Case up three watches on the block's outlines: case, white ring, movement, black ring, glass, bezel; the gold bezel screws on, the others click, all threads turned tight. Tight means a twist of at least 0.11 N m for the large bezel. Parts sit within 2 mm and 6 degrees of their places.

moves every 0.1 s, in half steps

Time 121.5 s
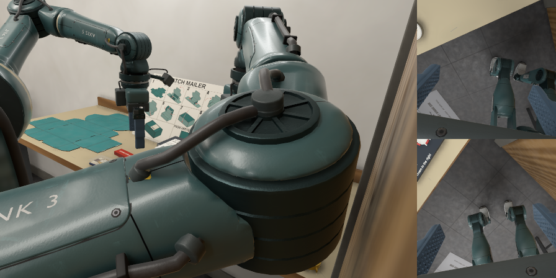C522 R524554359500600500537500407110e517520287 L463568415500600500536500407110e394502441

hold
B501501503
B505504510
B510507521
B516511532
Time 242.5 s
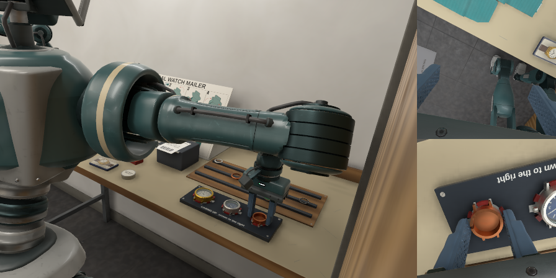C522 R547616407500600500416500554038e543533338 L374568484500600500595500469110e309502447

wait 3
R500502500500500500495
R500504500
hold
hold
R498502500
R498500498
hold
hold
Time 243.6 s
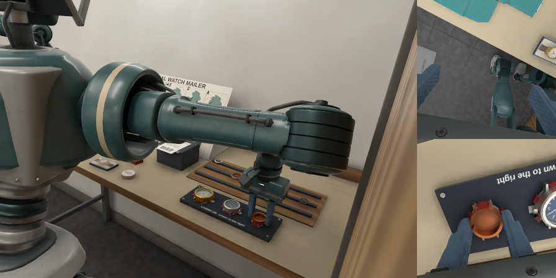C522 R546616407500600500416500554037e543532338 L374569484500600500595500469110e309502447

R500502500
R500504500
hold
hold
hold
R498502500
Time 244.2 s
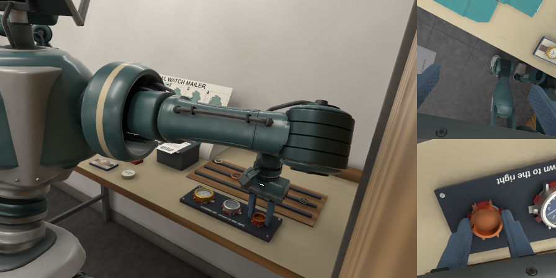C522 R546617407500600500416500554037e543532338 L374569484500600500595500469110e309502447

R498500502
hold
hold
R498502500
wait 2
R498502500500500500510
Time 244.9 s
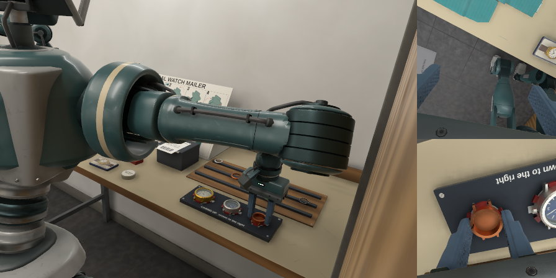C522 R546617407500600500416500554037e543532338 L374568484500600500595500469110e309502447

R498502500500500500505
hold
hold
hold
hold
R500486500
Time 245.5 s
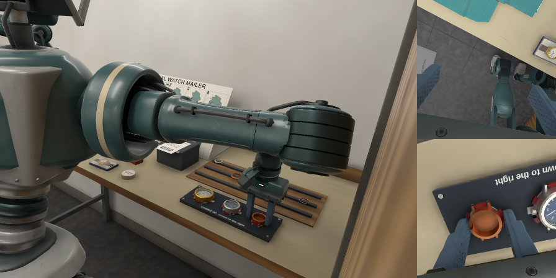C522 R546617407500600500416500554042e543533338 L374568484500600500595500469110e309502447

R498472504
R493466529
R483468558
R474480589
R470492607500500502497
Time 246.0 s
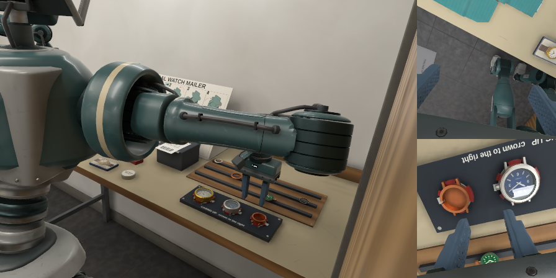C522 R542610421500600500416500554042e547536346 L374568484500600500595500469110e309502447

R466500616
R466502616
R466502616e515532621
R466500618500500498500e505528620
R466498616e493526623
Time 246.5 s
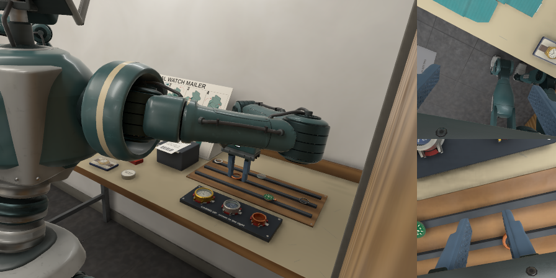C522 R533610452500600500416500554039e553546377 L374568484500600500595500469110e309502447

R464502614e484524616
R466500616502500500497
R466500616500500500497
R466500618
R468502613
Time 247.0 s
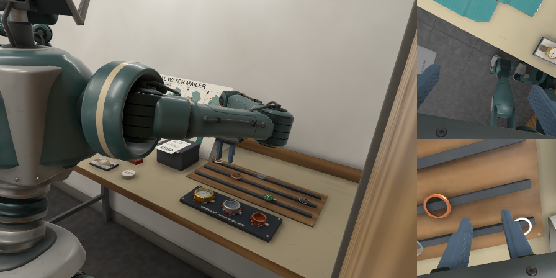C522 R524610482500600499416500554036e545551407 L374569484500600500595500469110e309502447

R474510591
R480516564
R491514535
hold
hold
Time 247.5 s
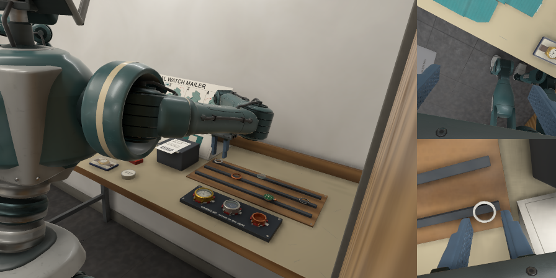C522 R521612494500600499416500554036e537553421 L374568484500600500595500469110e309502447

R500500498502500500500
hold
hold
R500512496
R499524494
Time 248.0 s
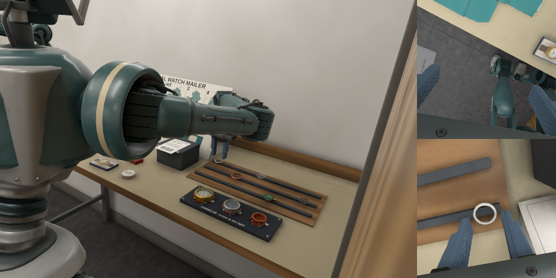C522 R521614493500600500416500554036e537554420 L374568484500600500595500469110e309502447

R499526494
R500520498
R500514500
R500510500
hold
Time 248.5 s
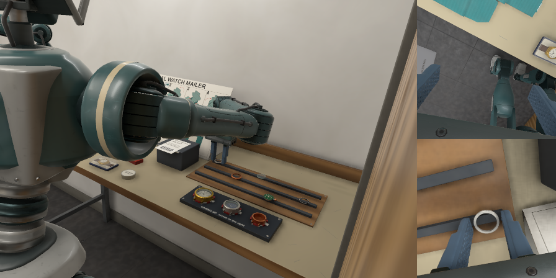C522 R521617493500600500416500554036e537556420 L374568484500600500595500469110e309502447

R500504500500500500490
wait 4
R498504500500500500496
hold
hold
R500504500
R500502500
R500490500
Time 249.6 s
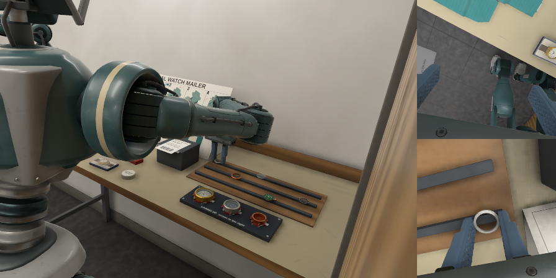C522 R521617493500600500416500554030e537556420 L374568484500600500595500469110e309502447

R502478496
R508468473
R517470442e538478450
R526482415
R533494395
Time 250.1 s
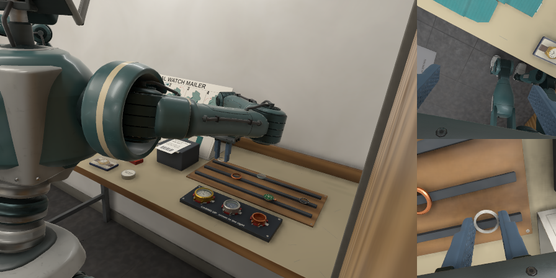C522 R524611482501600501416500554030e544552410 L374569484500600500595500469110e309502447

R534500386
R534500384
R534500382
R534500384
R534500386
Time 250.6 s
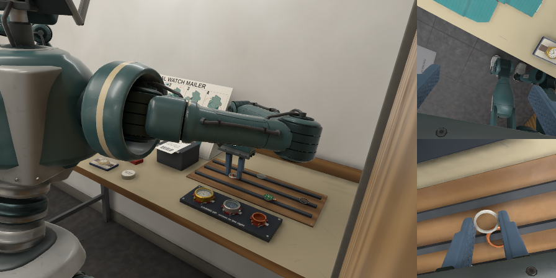C522 R533611452501600501416500554030e552548380 L374568484500600500595500469110e309502447

R536500384
R536500384
R536500384
R536500386
R534500388
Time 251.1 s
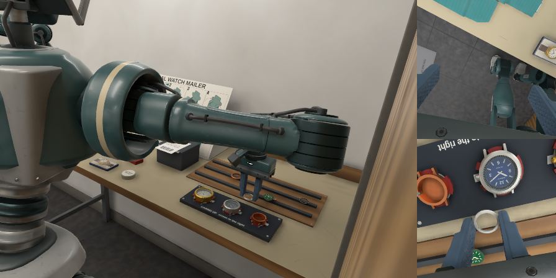C522 R541611425500600500416500554030e549537350 L374568484500600500595500469110e309502447

R526504409e462468417
R520510432
R511514465
R505514488
R500510500
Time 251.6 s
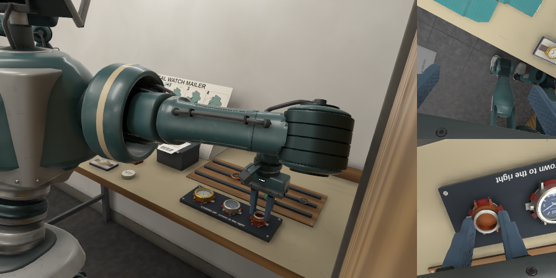C522 R546614407500600500416500554030e543532337 L374568484500600500595500469110e309503447

R500504502
hold
hold
R500500500500500500510
R500500500500500500507
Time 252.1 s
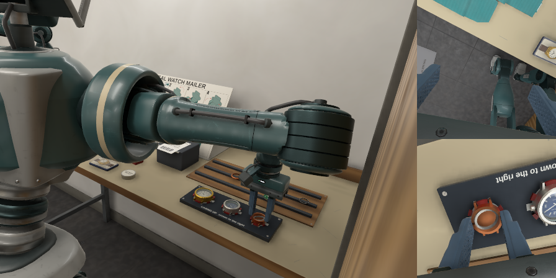C522 R546614407500600500416500554037e543532337 L374568484500600500595500469110e309503447

hold
hold
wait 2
R500486500
R502474504500504500500
R508476521500522500500
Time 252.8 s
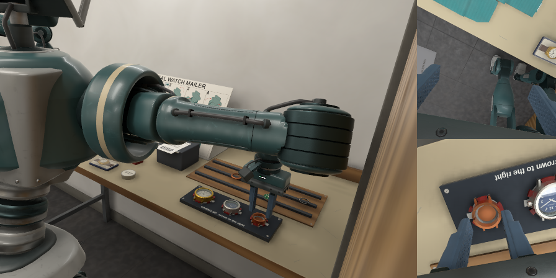C522 R546611408500600500417500556037e542532337 L374568484500600500595500469110e309503447

R518486543500546500500
R526494564500568502500
R531498578500584500500
R534502583500590500500
R533504581500590500500
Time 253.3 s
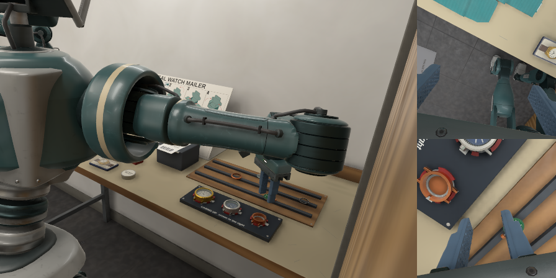C522 R554610426500600500471500596037e549539351 L374569484500600500595500469110e309503447

R526510566500574500500e518522563
R518516549500556498500e510516549
R510514525500530498500e507508528
Re503504510
hold
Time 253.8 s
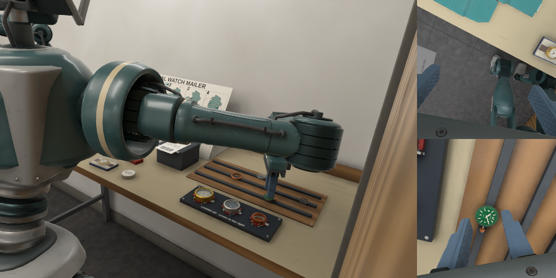C522 R557612435500600500505500600037e552543361 L374569484500600500595500469110e309502447

R500498500
R500500500
R500508500
R502518500500498500500
R502522500
R500520500
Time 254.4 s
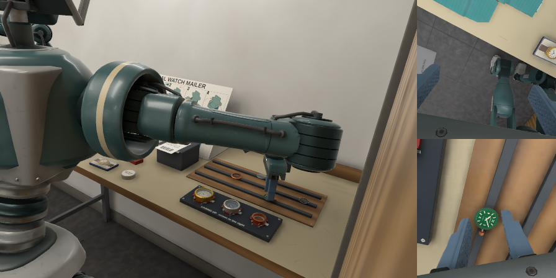C522 R558615435500600500504500600037e552543362 L374568484500600500595500469110e309502447

R500512500
hold
hold
R500500500500500500489
hold
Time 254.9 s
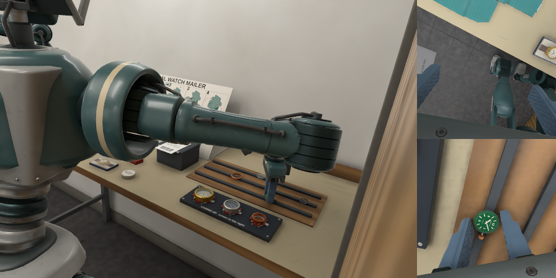C522 R558617435500600500504500600031e552543362 L374568484500600500595500469110e309502447

hold
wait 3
R500486500
R498474498
R492468481
R484474457
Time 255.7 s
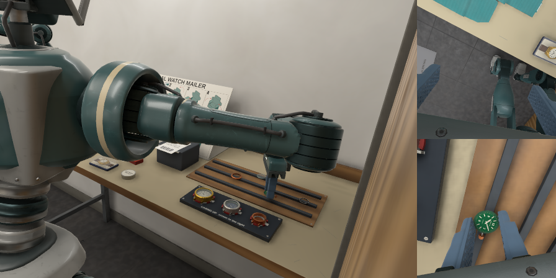C522 R557613433500600500504500600030e552542360 L374569484500600500595500469110e309502447

R474484436
R467494423
R464500415
R467500419e470472430
R474500434e470480440
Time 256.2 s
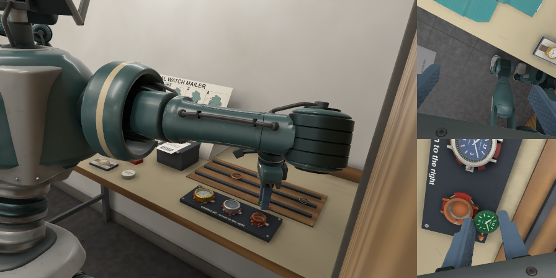C522 R549611414501600500504500600030e545534342 L374568484500600500595500469110e309502447

R480500454
R490500475
R497498490
R500500498
hold
hold
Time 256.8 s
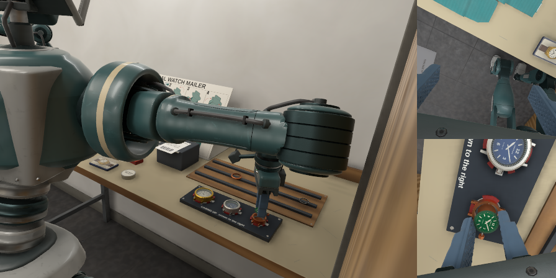C522 R546611407500600500504500600030e542532336 L374568484500600500595500469110e309502447

R500500498
R499502494
R500516496
R500526502
R501522506
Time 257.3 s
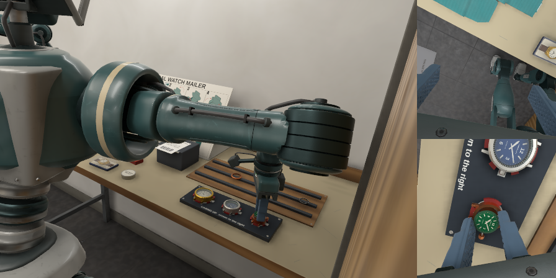C522 R546614407500600500504500600030e542532337 L374568484500600500595500469110e309502447

hold
hold
hold
R500500500500500500510
R500500500500500500507
hold
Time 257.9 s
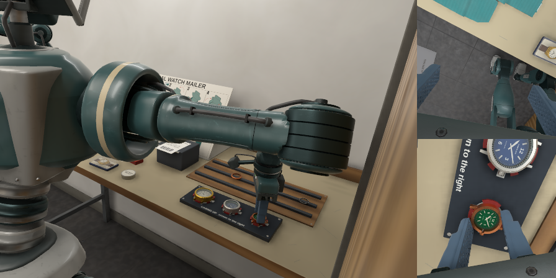C522 R546615407500600500504500600037e543532337 L374568484500600500595500469110e309502447

hold
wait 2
R500486500
R502474502500502500500
R515476511500522500500
R530484521500546500500
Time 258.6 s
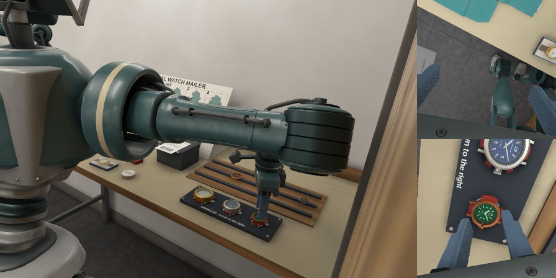C522 R547611408500600500510500600037e543532337 L374568484500600500595500469110e309502447

R545494532500570500500
R554498539500586500500
R558500541500594500500
R560500543500596500500
R560502541500594500500
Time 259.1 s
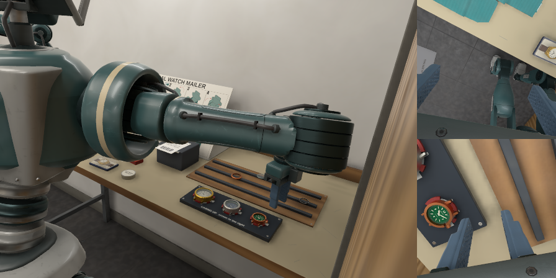C522 R561610418500600500576500565037e547536346 L374568484500600500595500469110e309502447

R560502541500594500500
R560500541500594500500
R558500541500594498500
R560500543500596498500
R558502541500592498500
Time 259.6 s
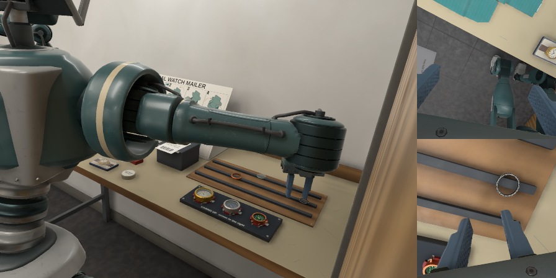C522 R577610429500600500599500486037e551542359 L374568484500600500595500469110e309502447

R547510534500576500500e510510547
R534516523500556500500e506506540
R519510512500530498500e502504520
hold
R500502500
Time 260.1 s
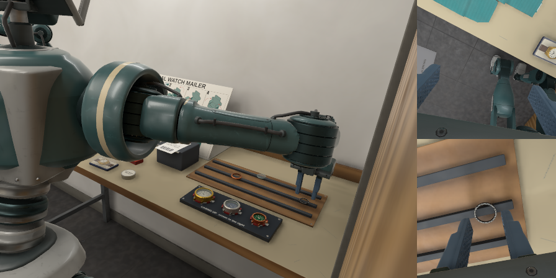C522 R584612434500600500584500446037e553544368 L374569484500600500595500469110e309502447

hold
R500500500
hold
R500506500
R500518502
R500524502
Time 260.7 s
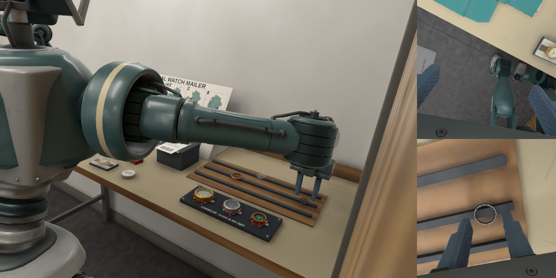C522 R585614434500600500584500446037e553544368 L374568484500600500595500469110e309502447

R500522502
R500518500
R500512500
R500506500
hold
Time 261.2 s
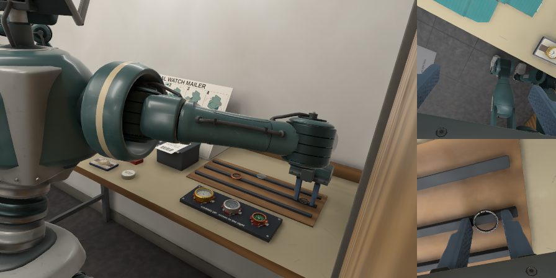C522 R585618434500600500584500446037e553545369 L374568484500600500595500469110e309502447

hold
R500504500500500500489
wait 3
R500504500
hold
hold
R500490500
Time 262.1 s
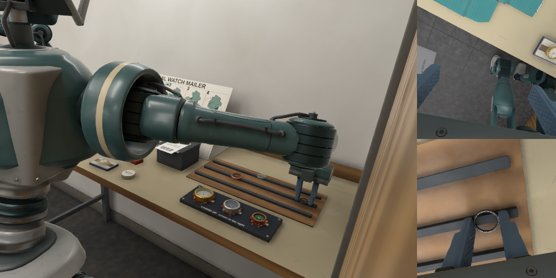C522 R584618434500600500584500446030e553545369 L374569484500600500595500469110e309502447

R496476498
R479468486
R457470468
R433480452
R418494441
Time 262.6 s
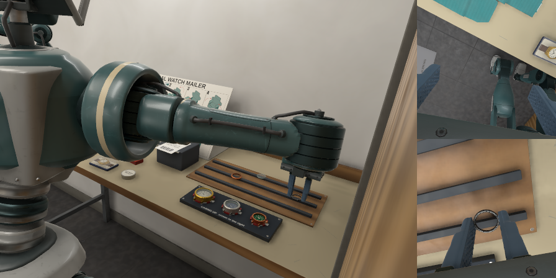C522 R574611427501600500584499446030e551541359 L374568484500600500595500469110e309502447

R412500438
R410500436
R410500436
R414500438
R427500448
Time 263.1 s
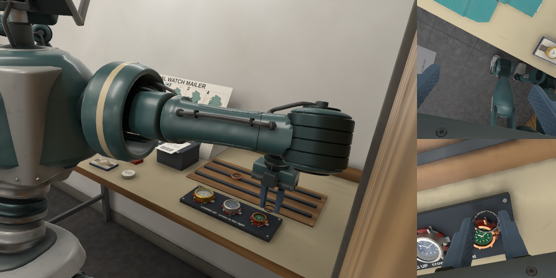C522 R551611411501600500584499446030e545534341 L374568484500600500595500469110e309502447

R447500465
R472502480500500502500
hold
hold
hold
hold
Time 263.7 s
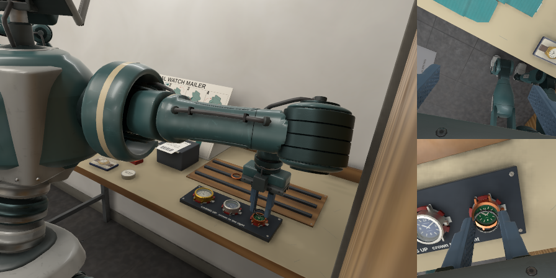C522 R546611407500600500584500446030e542531337 L374568484500600500595500469110e309502447

R500510500
R500520500
R500518500
hold
hold
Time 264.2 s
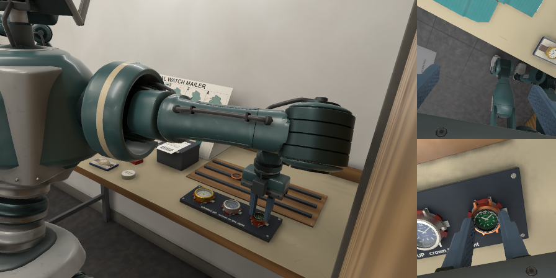C522 R546614407500600500584500446030e543531338 L374568484500600500595500469110e309502447

hold
R500500500500500500510
R500500500500500500507
hold
hold
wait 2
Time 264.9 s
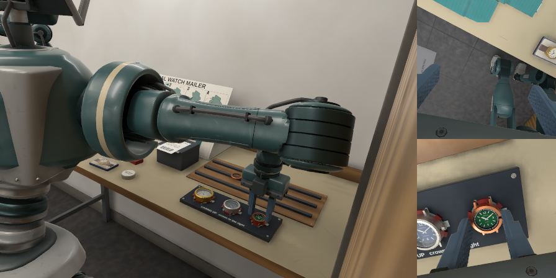C522 R546614407500600500584500446037e543531338 L374568484500600500595500469110e309502447

R500486500
R503474506
R507476530
R511486557
R516494587
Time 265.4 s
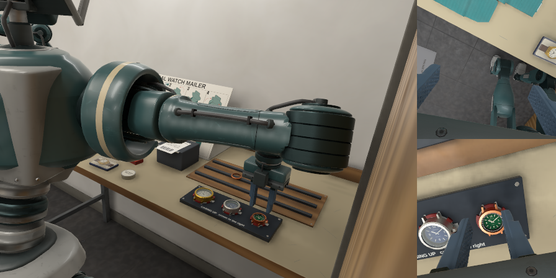C522 R547610413500600500584500446037e545533341 L374568484500600500595500469110e309502447

R520498609
R521500617
R521500617
R522500614e516534607
R522502614e506528614
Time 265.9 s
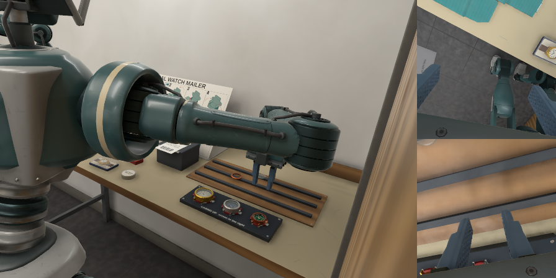C522 R553610442499600500584500446037e553545368 L374568484500600500595500469110e309502447

R522500614e498522613
R520504611e490522609
R518510591e486518592
R514516567
R509514535
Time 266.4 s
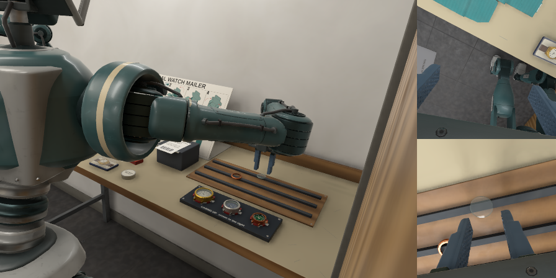C522 R558611468499600500584500446037e550550394 L374569484500600500595500469110e309502447

R503506512
hold
hold
R500512500
R498524500
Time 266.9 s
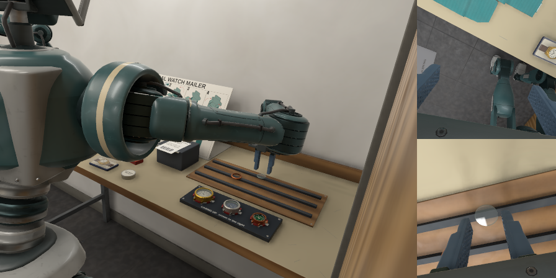C522 R558613469500600500584500446037e550551395 L374568484500600500595500469110e309502447

R498526498
R500520500
R500514500
R498510500
hold
